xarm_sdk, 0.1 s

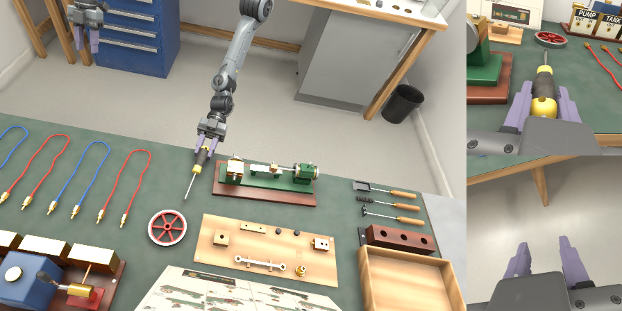R 358 -280 166, 42 0 -91, 0 -100 0, 40. L 583 189 25, 98 -8 -19, -8 -100 0, 33. Base. Camera 1140 293 768, -61 -1 -79, -18 98 13
right.set_servo_cartesian([357.5, -280.0, 166.3, -179.9, -24.9, -0.1])
right.set_gripper_position(360)
left.set_servo_cartesian([582.6, 188.6, 25.0, 179.4, -79.0, -4.0])
left.set_gripper_position(296)
base.move(0.0, 0.0, 0.0)

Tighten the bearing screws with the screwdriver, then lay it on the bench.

right.set_servo_cartesian([357.4, -280.0, 166.0, -179.8, -24.9, -0.1])
left.set_servo_cartesian([582.6, 188.6, 21.0, 178.6, -79.1, -3.2])
left.set_gripper_position(203)
base.move(-0.1, 0.0, 0.0)
